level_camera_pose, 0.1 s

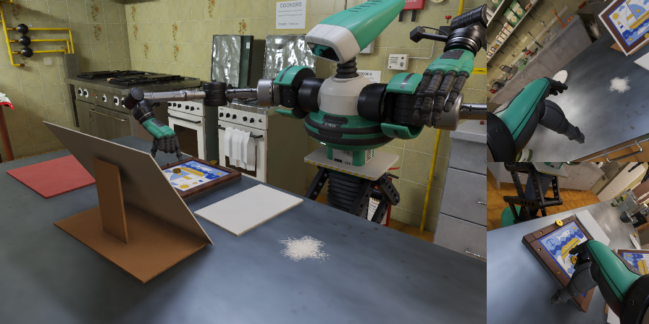R -265 400 1184, 0 100 -2, 92 -1 -40, 69, tips 15 -12 123, 15 101 125, 6 44 75, -10 41 66, -21 39 60. L 375 161 726, -11 99 -11, 68 16 72, 96, tips 15 12 123, 21 -106 124, 4 -106 125, -13 -107 122, -28 -104 102. Base. Camera 468, 0 34 94, 100 1 0
R434600546500600498592499460069t500500500i500500500m500500500r500500500l500500500 L594540432489599489568516572096t500500500i500500500m500500500r500500500l500500500 B500500500

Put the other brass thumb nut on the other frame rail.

R435599545496600493588500453054t500513502i500490500m500500501
